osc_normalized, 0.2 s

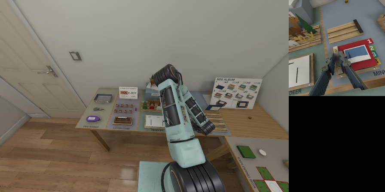R 444 -179 79, 64 0 -77, -1 -100 -1, 15. Base. Camera 1 139 780, 71 3 -71, 5 -100 0

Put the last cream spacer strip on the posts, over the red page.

[0.000, -0.001, 0.002, 0.000, 0.000, 0.000, 0.56, 0.000, 0.000, 0.000]
